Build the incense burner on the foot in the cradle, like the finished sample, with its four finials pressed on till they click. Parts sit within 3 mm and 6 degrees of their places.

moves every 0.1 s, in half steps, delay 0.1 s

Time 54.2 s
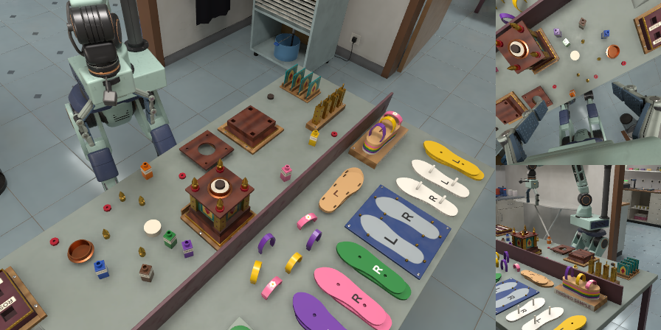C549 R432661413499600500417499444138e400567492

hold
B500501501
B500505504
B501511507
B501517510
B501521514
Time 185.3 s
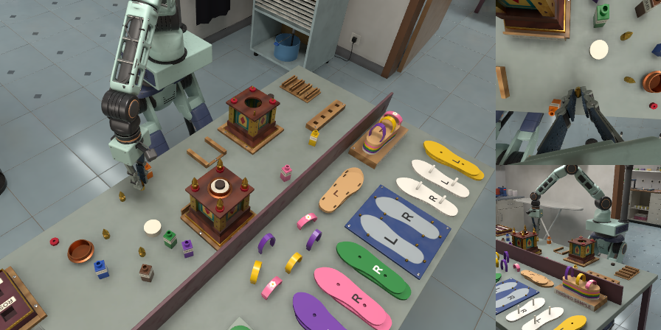C549 R434710422500600499461499408014e451585493

R551438562e521450574
R558448570
R560458574
R561468577
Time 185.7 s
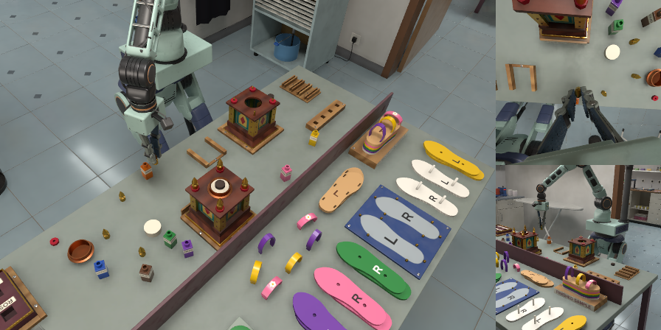C549 R446697436500600499461499408014e454575510

R562474578
R564478579
R564482579
R565486582
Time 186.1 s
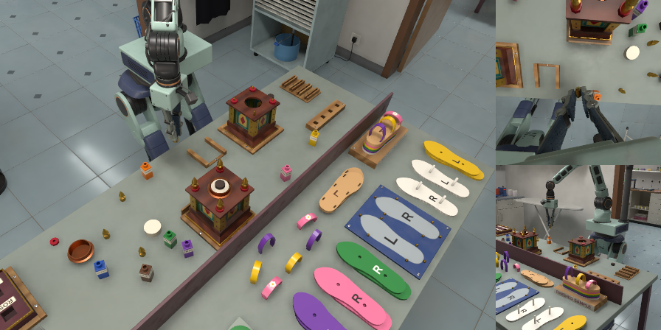C549 R460691453499600499461499408014e451568525

R567488583
R566490580
R566490580
R566492580
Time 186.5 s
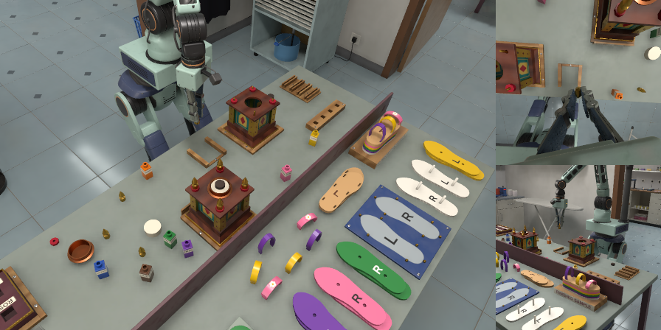C549 R474689471499600499461499408014e447565537

R563494581
R565494582
R565494582
R568496581
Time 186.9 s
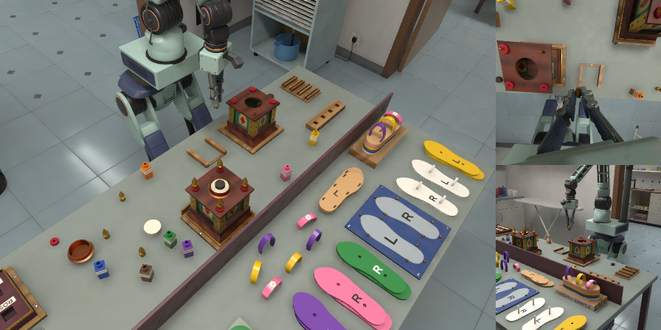C549 R489687489499600499461499408014e443564543

R566498580
R566498580
R566498580
R564502579
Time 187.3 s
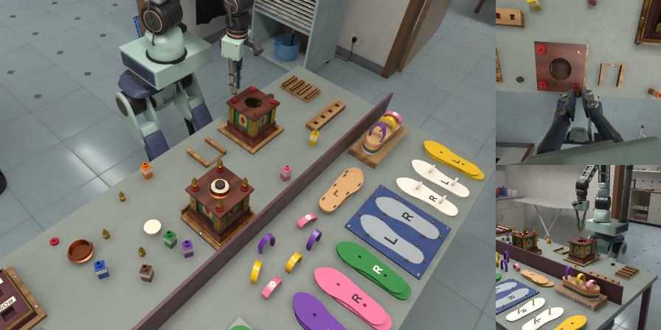C549 R503687507499600499461499408014e445564545

R558504573
R546506556
R529508534
R514506516
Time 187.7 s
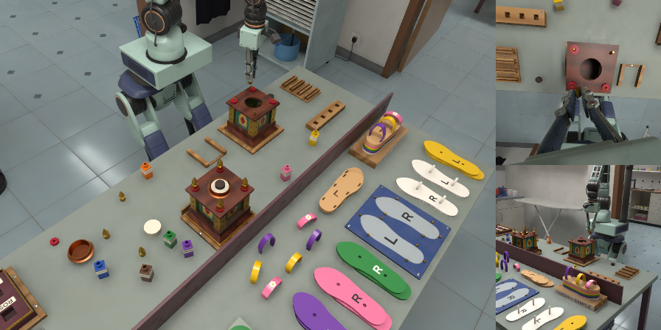C549 R515688521500600499461499408014e450565545

hold
hold
hold
R500500500
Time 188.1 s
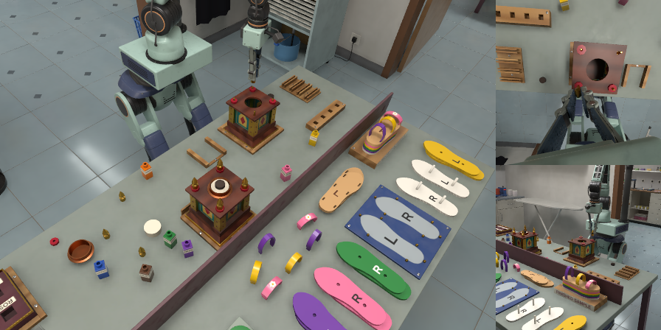C549 R516688522500600499461500408014e450565545

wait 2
R500516500
R500530500
R500530500
R500522500
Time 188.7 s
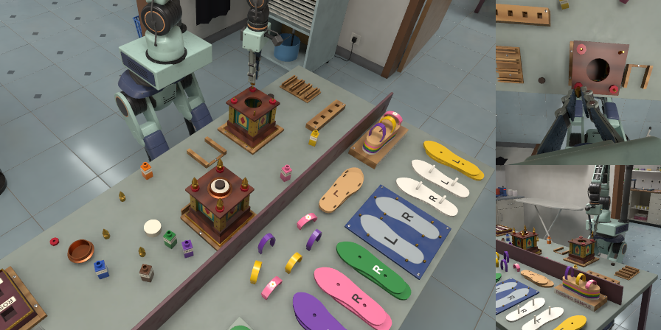C549 R516693522500600500461500408014e453565544

R500512500
hold
hold
hold
